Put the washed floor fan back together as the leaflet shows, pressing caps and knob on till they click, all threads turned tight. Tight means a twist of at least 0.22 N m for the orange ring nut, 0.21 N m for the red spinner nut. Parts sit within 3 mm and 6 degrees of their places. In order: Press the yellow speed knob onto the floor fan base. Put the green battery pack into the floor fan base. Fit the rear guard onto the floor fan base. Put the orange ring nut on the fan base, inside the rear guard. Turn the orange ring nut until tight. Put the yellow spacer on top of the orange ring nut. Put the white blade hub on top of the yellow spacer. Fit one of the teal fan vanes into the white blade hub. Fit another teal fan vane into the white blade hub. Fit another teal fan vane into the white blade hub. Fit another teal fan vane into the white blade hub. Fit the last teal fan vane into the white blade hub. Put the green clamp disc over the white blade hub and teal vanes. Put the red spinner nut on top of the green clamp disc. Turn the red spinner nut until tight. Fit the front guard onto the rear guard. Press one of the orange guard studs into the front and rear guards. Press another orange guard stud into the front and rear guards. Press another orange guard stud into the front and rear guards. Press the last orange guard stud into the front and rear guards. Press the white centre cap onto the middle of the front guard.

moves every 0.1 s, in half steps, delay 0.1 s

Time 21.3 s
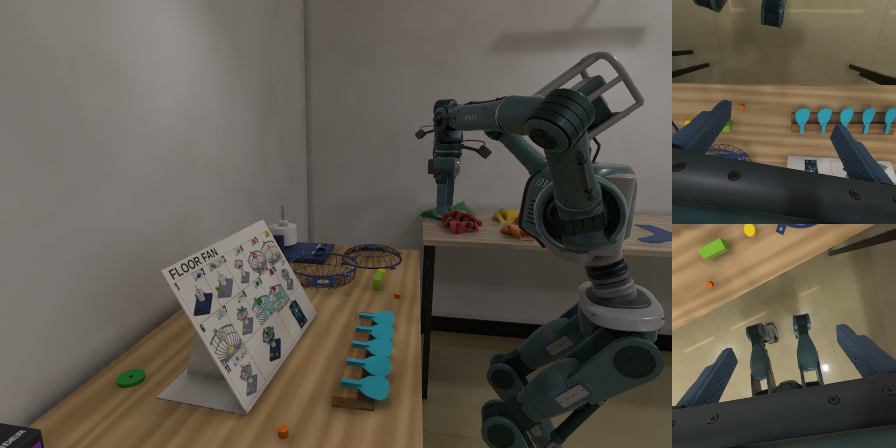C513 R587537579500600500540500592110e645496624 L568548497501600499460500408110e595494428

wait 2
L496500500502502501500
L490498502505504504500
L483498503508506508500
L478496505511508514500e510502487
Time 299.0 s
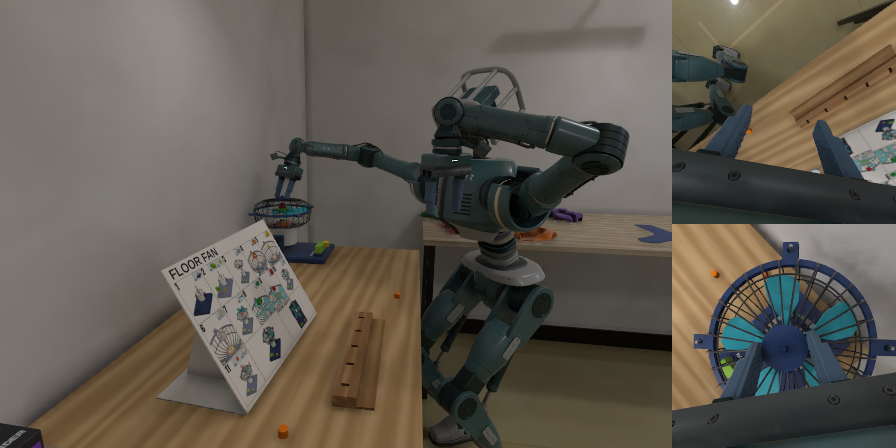C513 R445564647472591468425500566049e533525678 L560544475500600500413500450068e630508452

R500500500500500500500
hold
hold
R505484493500494500500
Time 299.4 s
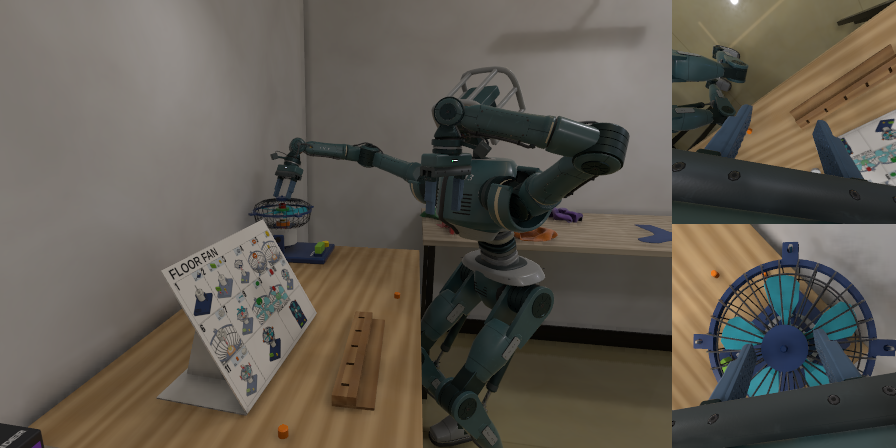C513 R445564647472591468425500566064e533525678 L560544475500600500413500450068e630508452

R516458483503486499476
R539462456505468498500
R567496427506448496500
R583524412507434494500
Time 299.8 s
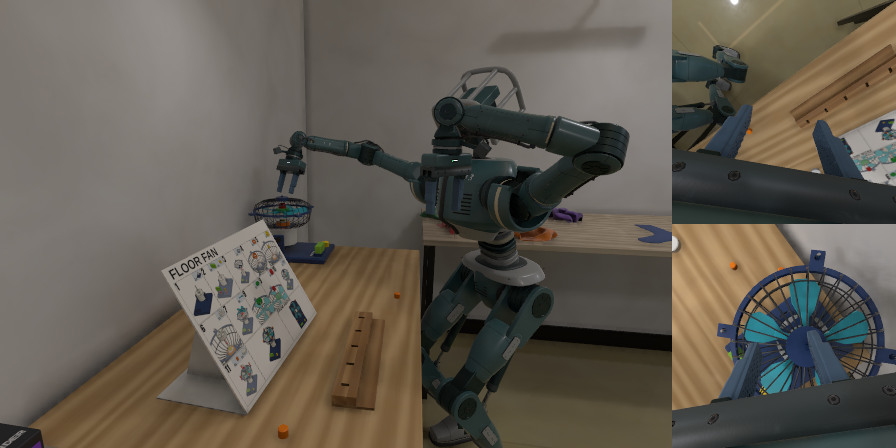C513 R451558641479592466415499552046e533523677 L560544475500600500413500450068e630508452

R588532410509428495500
R588534410511428496500e496494494
R588534410510428498500
R585532411509430500500
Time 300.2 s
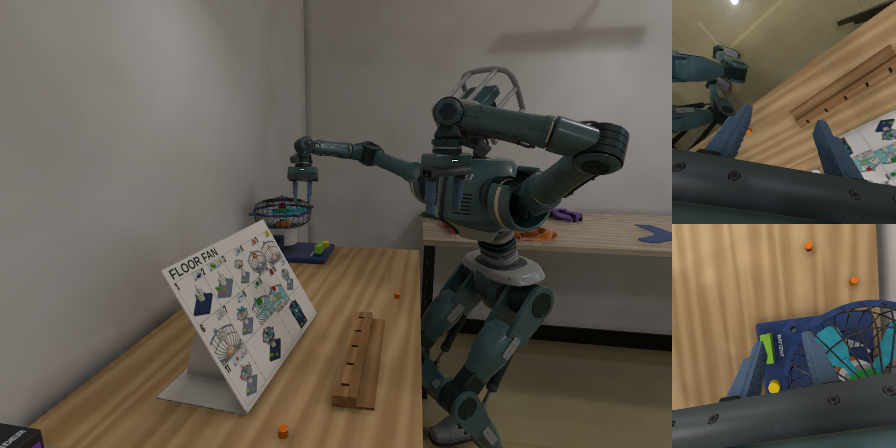C513 R470565621499595467400500503040e534524678 L560544475500600500413500450068e630507452

R585534411508430501500
R585532413510430502500
R584532415509430504500
R582532414507430505500
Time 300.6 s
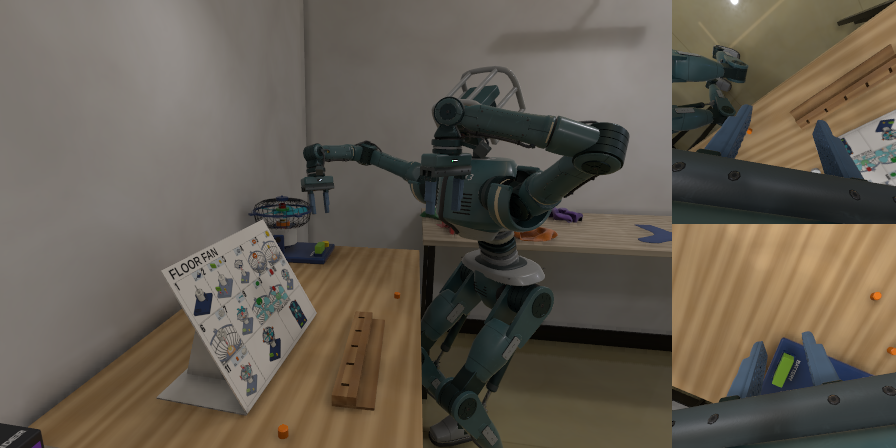C513 R488572602512597478413500451040e530523673 L560544475500600500413500450068e630507452

R579532415507430505500e471482443
R580532413506430507500
R580532413505430509500
R580532413503430508500
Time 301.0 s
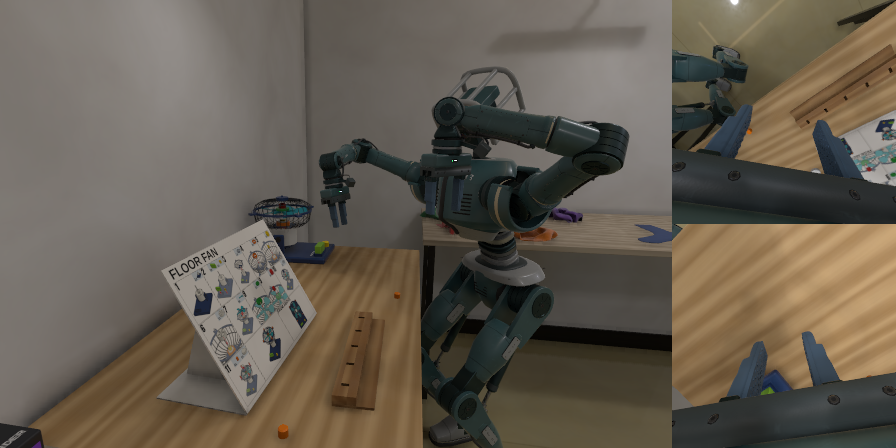C513 R506579584515598491449500414040e524519661 L560544475500600500413500450068e630508452

R580532413503430508500
R578532412500430509500
R578532412498430510500e483492394
R577532410498430510500
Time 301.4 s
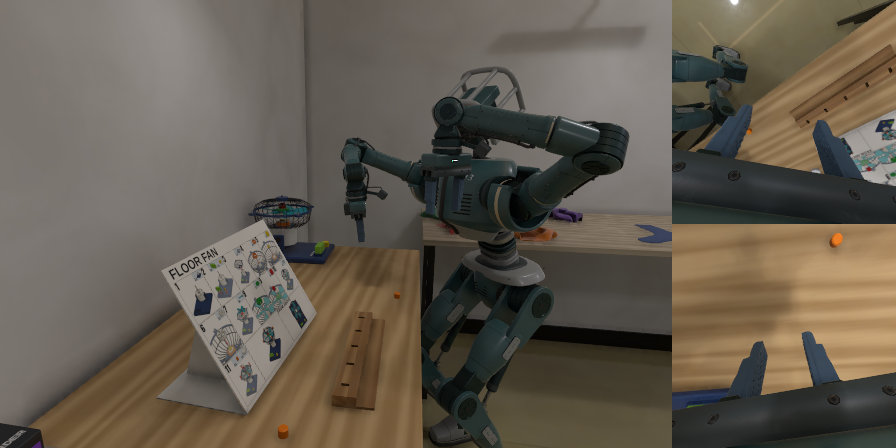C513 R523586565511599500500500400040e517518642 L560544475500600500413500450068e630508452

R577530411498430510500
R574540412496432509500
R570554417494436508500
R559572432495448507500
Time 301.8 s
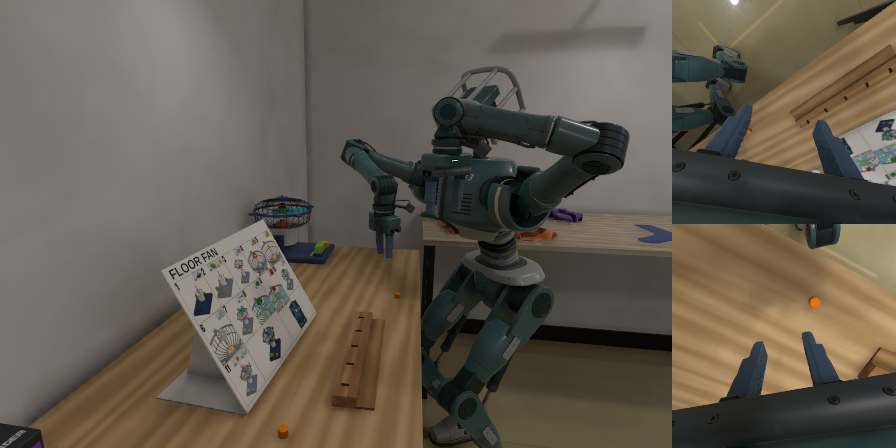C513 R541596544502600502555501416040e516520611 L560544475500600500413500450068e630507452

R541590452497464503500
R520592474497480501500
R506578492
R500550500
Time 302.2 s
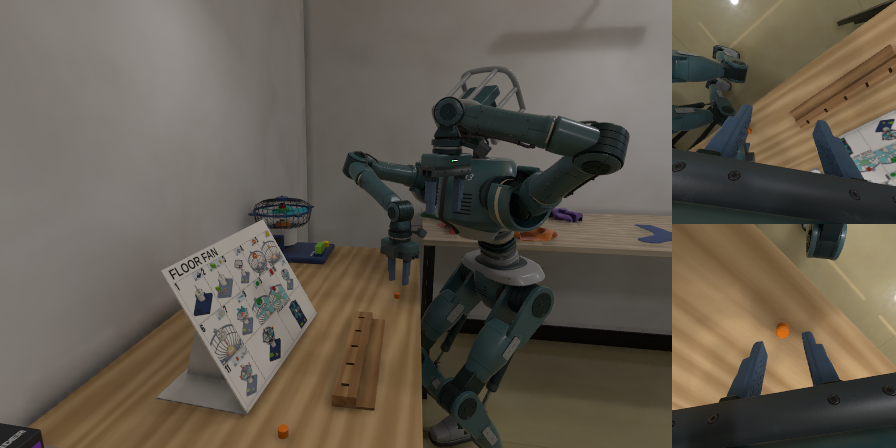C513 R547612537500600501569501428040e517529600 L560544475500600500413500450068e630507452

R499520502
R500504500
R500500500
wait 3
R500500500500500500496
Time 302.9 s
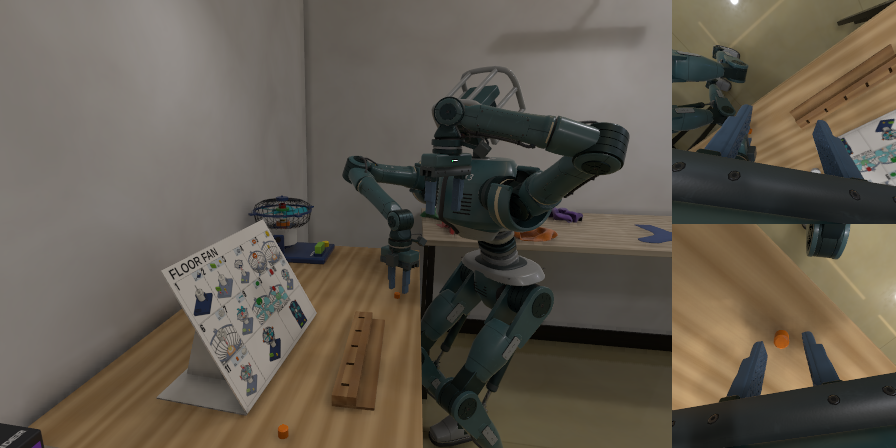C513 R547617537500600501569500427040e517532599 L560544475500600500413500450068e630507452

R496502500
R493506501
R495508502
R497508501497500501500
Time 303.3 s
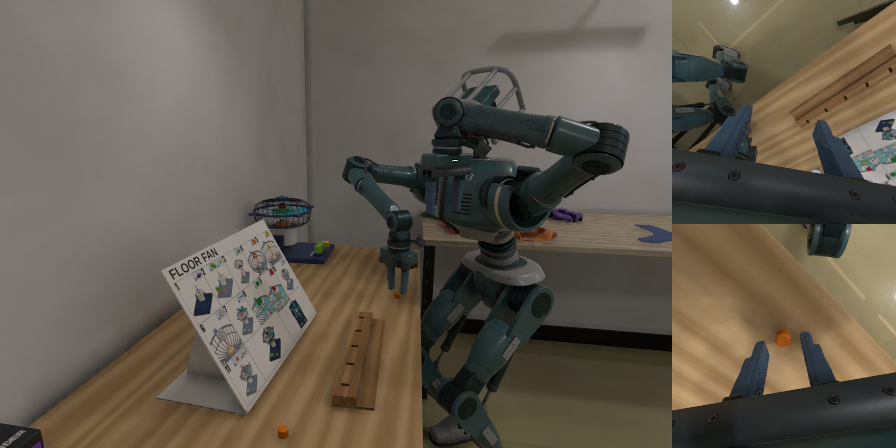C513 R546618537500600501569500427036e517533599 L560544475500600500413500450068e630507452

R497510501
R500510500
R500510500
R500510500
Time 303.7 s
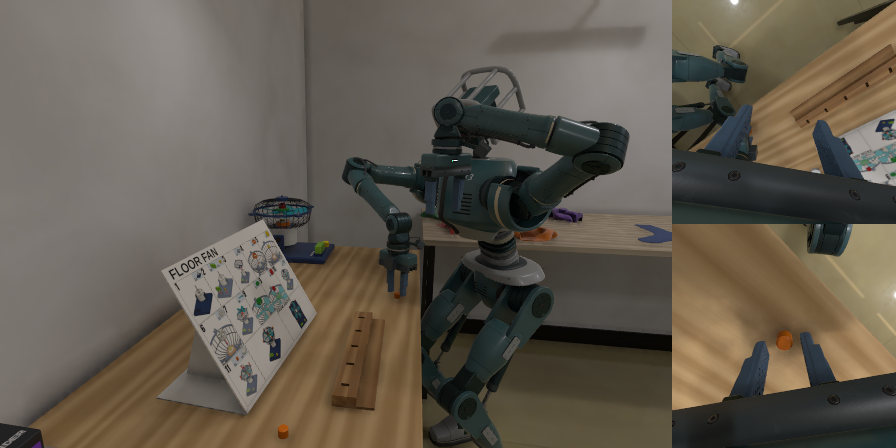C513 R546620537500600499569500427036e517534600 L560544475500600500413500450068e630507452

R500510500
R500510500
R500510500
R500510500
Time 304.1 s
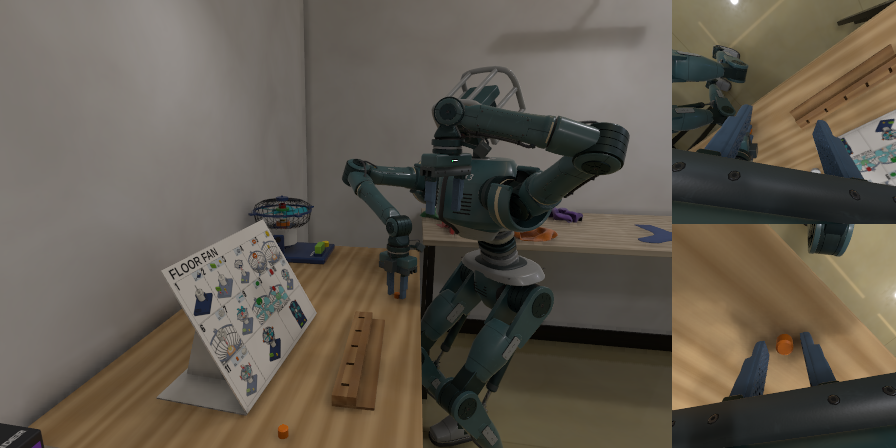C513 R546622537500600499569500427036e517535599 L560544475500600500413500450068e630507452

R500510500
R500510500e502500495
R500500500
hold
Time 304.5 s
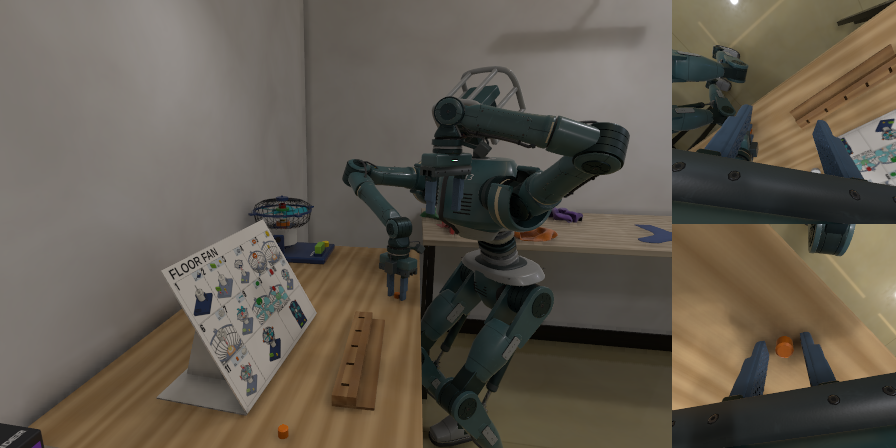C513 R546623537499600500569500427036e517535599 L560544475500600500413500450068e630507452

hold
hold
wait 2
R500496500501500498500
R500494500503498499464
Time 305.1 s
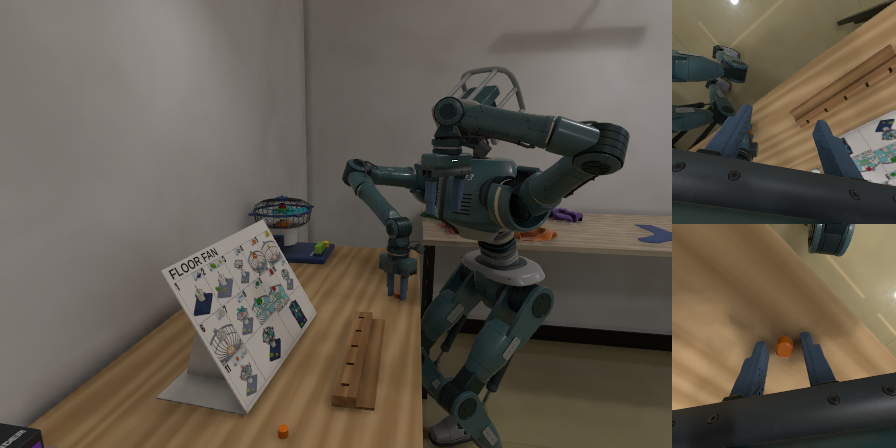C513 R546623537500600500569500427036e517535599 L560544475500600500413500450068e630508452

R500496500
R501498498500500500500
hold
R500500500
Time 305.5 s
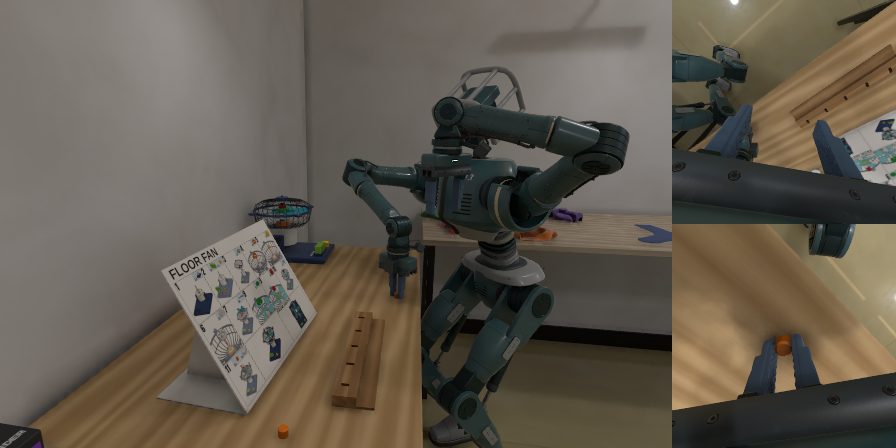C513 R546622537500600500569500428018e517535598 L560544475500600500413500450068e630508452

hold
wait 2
R495468511
R486436527
R466432557500502500500
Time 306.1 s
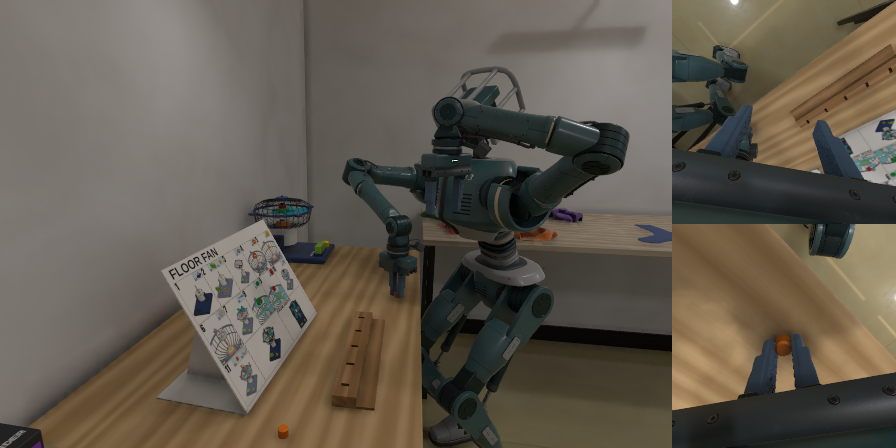C513 R546620538500600500569500428017e517533600 L560544475500600500413500450068e630508452

R450446587501504498500
R440450605501504498500
R441454607500504500500
R441456607502504501500
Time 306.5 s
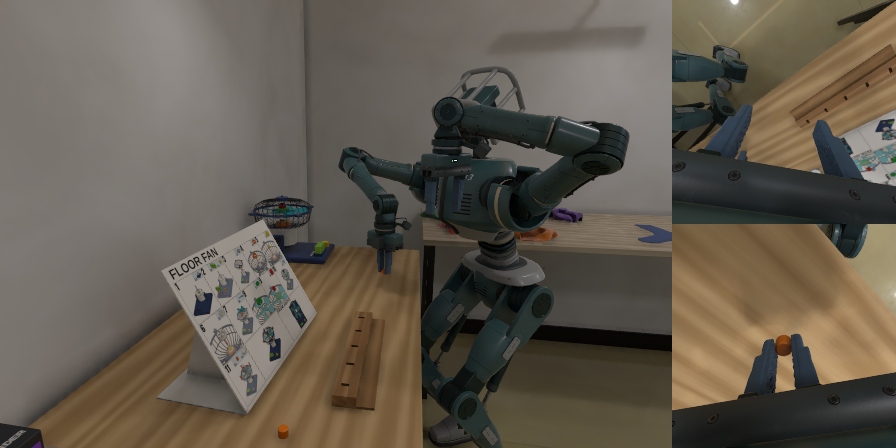C513 R536606555501600500568499426017e514525622 L560544475500600500413500450068e630508452

R440458605
R440456607503502499500
R440456607502504501500
R440458607502504501500e549502611
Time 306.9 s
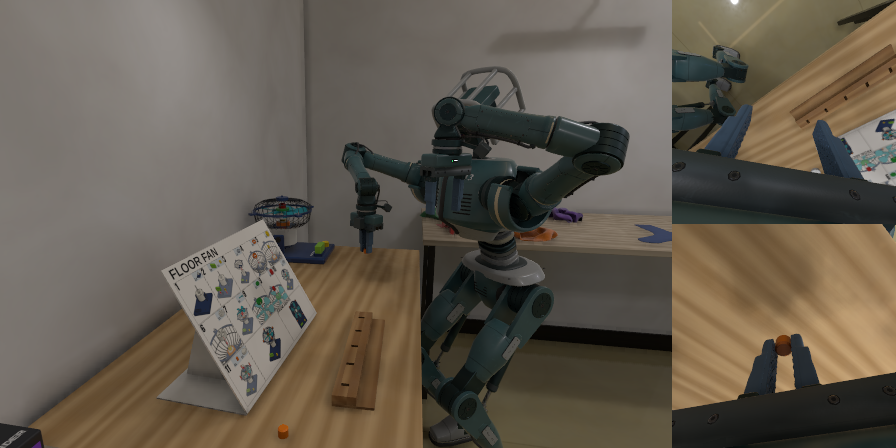C513 R523597578500600500566500425017e518523650 L560544475500600500413500450068e630508452

R440458607502504501500e553510602
R440456607e554516590
R439456608503504499500e555518579
R438458606503504499500e550518564
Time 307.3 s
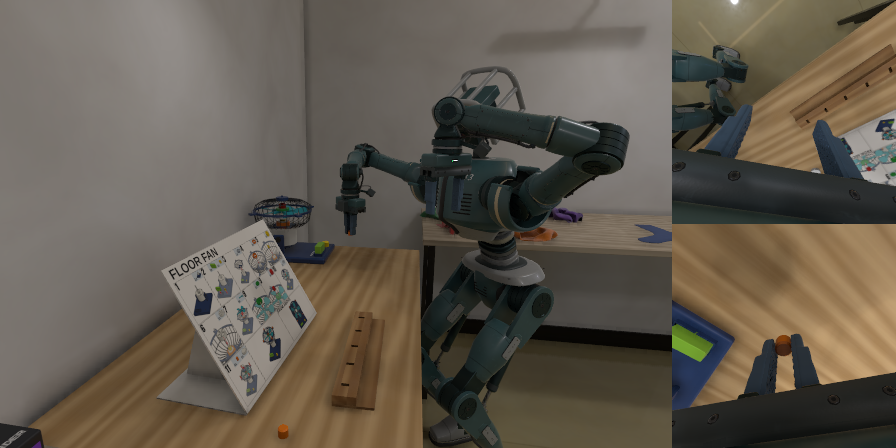C513 R510587601500600500564500423017e529525673 L560544475500600500413500450068e630507452

R438456606502504501500
R439456608502504501500
R439456608
R437456608502504501500
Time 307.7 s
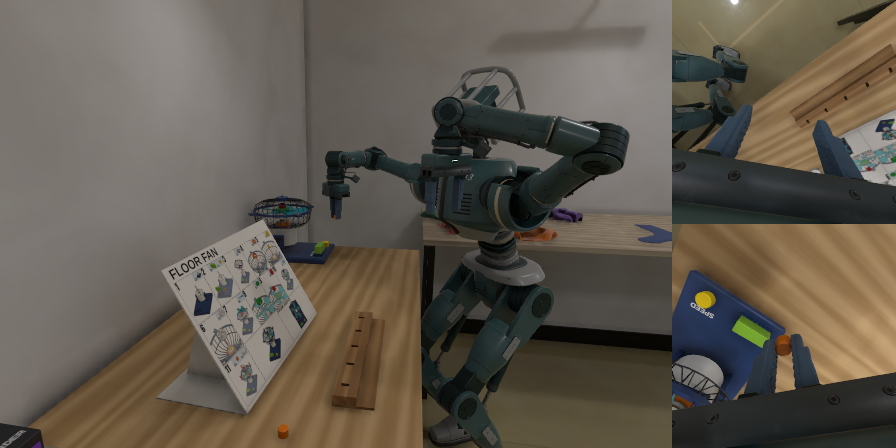C513 R498578623500600499561499421017e540530686 L560544475500600500413500450068e630508452

R437456608502504501500
R439456608503504499500
R437456608502504501500e501488498
R437462608502504501500e494484493
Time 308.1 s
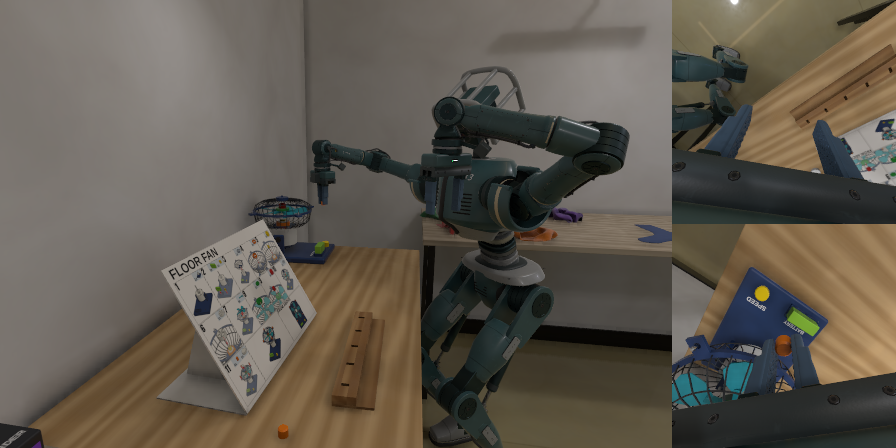C513 R485568646501600499559499420017e543532689 L560544475500600500413500450068e630508452

R442476601e490484489
R459514572
R476542540504502502500
R489536515
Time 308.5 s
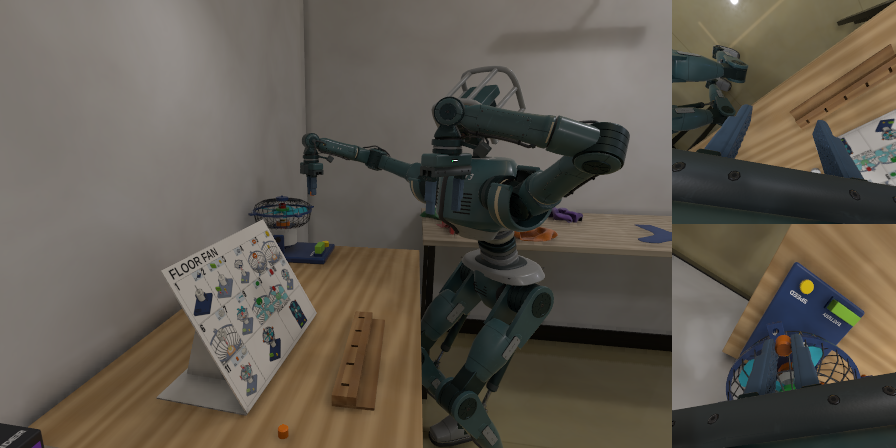C513 R474564666501600499558499418017e542530688 L560544475500600500413500450068e630507452

hold
R500500500
R500500500
hold
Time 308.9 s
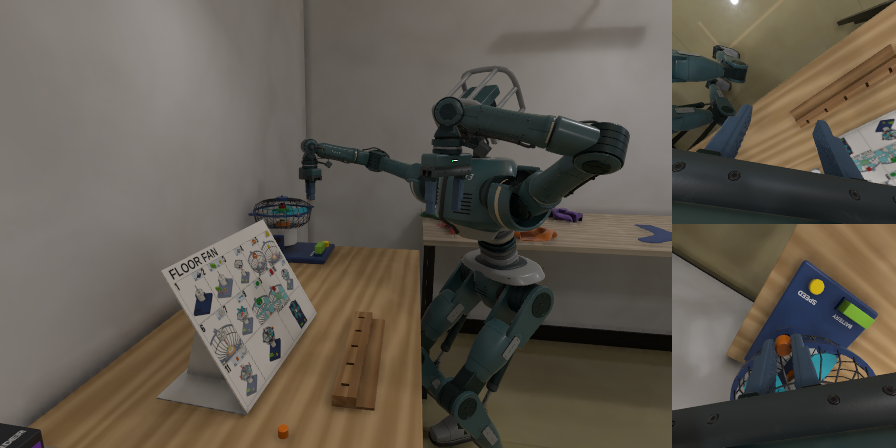C513 R473569668500600500557500418017e543531688 L560544475500600500413500450068e630507452

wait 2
R498502499
R497506497
R497508497
R497508497
